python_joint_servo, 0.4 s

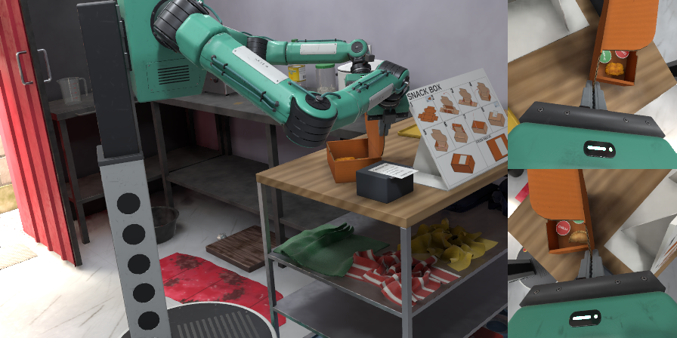R joints 42 45 -49 95 79 -69 -41, 618 -205 162, 14 52 -84, 96 -26 0, 2. L joints 62 21 -66 61 94 -79 -74, 696 73 162, -16 -53 -83, -97 25 3, 2. Torso joints 767. Base. Camera -141 -1699 629, 23 92 -32, 96 -27 -10
right.servo_j([0.739, 0.779, -0.861, 1.654, 1.386, -1.212, -0.714])
right.gripper.move(0.002)
left.servo_j([1.090, 0.369, -1.146, 1.057, 1.635, -1.383, -1.285])
left.gripper.move(0.002)
torso.move(0.767)
base.move(0.000, 0.000, 0.000)

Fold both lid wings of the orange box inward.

right.servo_j([0.680, 0.811, -0.851, 1.785, 1.211, -1.127, -0.387])
right.gripper.move(0.000)
left.servo_j([1.047, 0.466, -1.164, 1.259, 1.572, -1.227, -0.979])
left.gripper.move(0.000)
